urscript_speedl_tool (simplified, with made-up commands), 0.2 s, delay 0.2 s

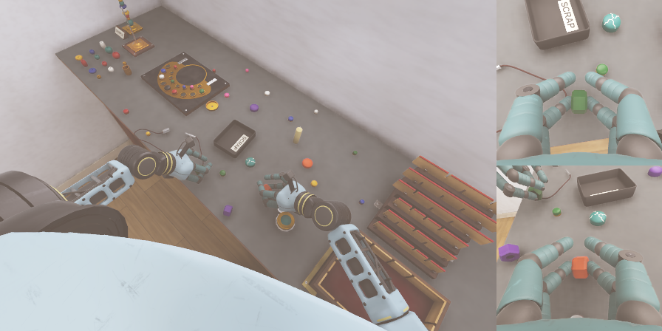R 54 630 292, -61 53 59, 73 9 68, 13, tips 19 -15 131, 19 14 131, -19 15 131, -19 -15 131. L -142 629 360, 51 77 39, 61 0 -79, 10, tips 19 15 130, 19 -12 129, -19 -13 130, -19 14 130. Base. Head 22 60. Camera 675, 0 87 50, 100 0 0

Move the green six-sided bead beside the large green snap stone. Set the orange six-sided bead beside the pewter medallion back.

right: speedl(in_tool([0.000, 0.000, 0.000, 0.01, 0.02, 0.00]), a=5)
right: rq_move(225)
right: set_thumb([0.000, 0.000, 0.000])
right: set_index([0.000, 0.000, 0.000])
right: set_middle([0.000, 0.000, 0.000])
right: set_ring([0.000, 0.002, -0.005])
left: speedl(in_tool([-0.006, 0.001, 0.010, 0.00, 0.00, 0.00]), a=5)
left: rq_move(255)
left: set_thumb([0.000, 0.008, 0.003])
left: set_index([0.000, -0.014, 0.008])
left: set_middle([0.000, -0.009, 0.005])
left: set_ring([0.000, 0.009, 0.005])
set_base([0.000, 0.000, 0.00])
set_head([0.00, 0.00])
